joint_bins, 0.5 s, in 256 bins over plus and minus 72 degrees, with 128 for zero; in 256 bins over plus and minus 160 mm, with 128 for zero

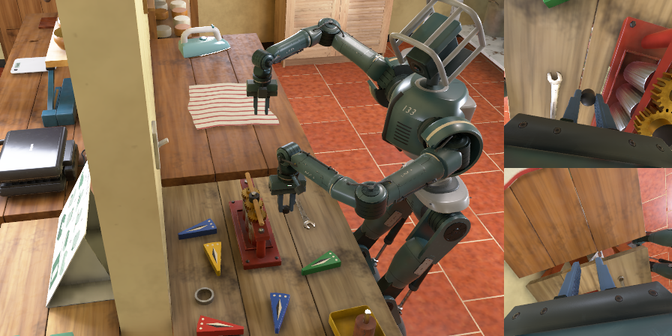R joints 122 51 -125 87 -71 82 126, 505 -335 220, 1 0 -100, -99 13 -1, 28. L joints 78 25 -82 85 78 -92 -31, 505 92 102, 1 1 -100, 100 0 1, 25. Torso joints 407. Base. Camera 876 1459 1269, -15 -80 -58, -98 18 1

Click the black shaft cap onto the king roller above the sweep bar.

128 128 128 128 128 128 128 66 147 116 135 99 138 113 112 0 128 128 128 128
